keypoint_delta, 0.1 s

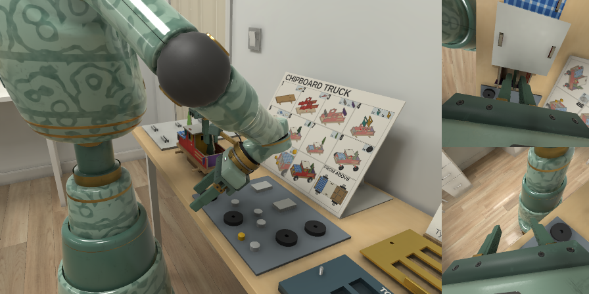R -48 379 617, -72 70 3, 4 0 100, 62. L -29 342 871, 1 100 0, 89 0 45, 16. Base. Camera 450, 0 39 92, 100 0 0

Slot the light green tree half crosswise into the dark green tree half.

R500500500 L500461502501501500501501500 B500500500
